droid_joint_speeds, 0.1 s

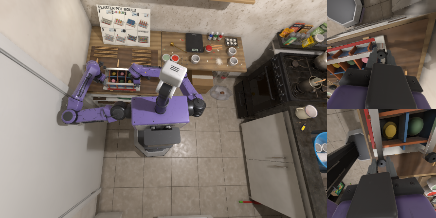R joints 71 -8 106 93 16 140 131, 341 145 98, 1 0 -100, 100 -1 1, 27. L joints 127 102 59 127 -51 -122 -140, 358 417 97, 0 0 -100, 48 88 0, 26. Torso joints 727. Base. Camera -181 78 1193, 26 -11 -96, -7 -99 10

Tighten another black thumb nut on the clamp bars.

[0.20, 0.08, -0.14, 0.01, 0.56, -0.43, -1.35, 1.00, -0.20, -0.02, 0.17, -0.01, -0.02, 0.08, 1.69, 1.00, 0.000, 0.000, 0.000, 0.00]
